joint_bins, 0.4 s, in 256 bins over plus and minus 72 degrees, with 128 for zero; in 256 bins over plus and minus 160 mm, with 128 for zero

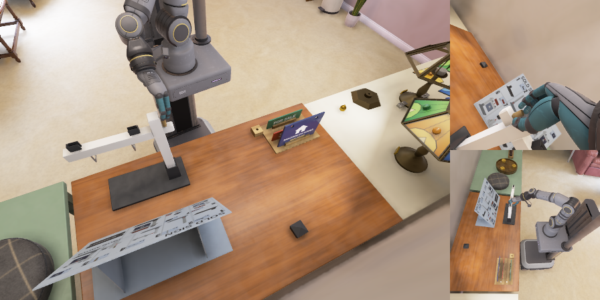R joints 81 -14 38 131 75 37 -101, 418 -178 1038, 26 -12 -96, 97 6 25, 18, tips 13 24 105, 18 54 106, 3 55 105. Torso joints 538. Base. Camera 874 -246 1515, -47 28 -84, 48 88 2

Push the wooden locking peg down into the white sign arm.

128 128 128 128 128 128 128 58 128 128 128 128 128 128 129 128 128 128 128 128 128
